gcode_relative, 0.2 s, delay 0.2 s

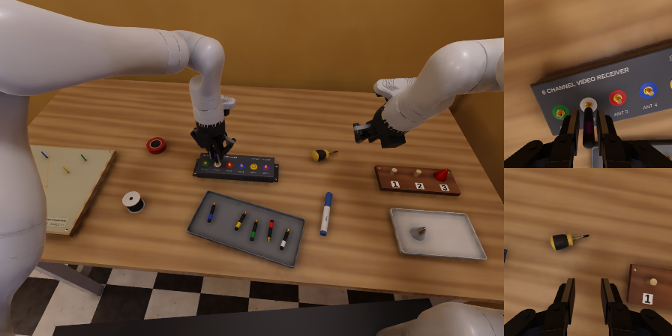R 500 -330 192, 45 0 -89, 1 -100 0, 27. L 564 71 85, 0 0 -100, -42 -91 0, 18. Camera 50 -4 670, 61 -4 -79, -7 -100 0

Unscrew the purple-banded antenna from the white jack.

T2 G91 G1 X-0.7 Y0.4 Z1.6 A0.1 B0.0 C-13.2 S18.4
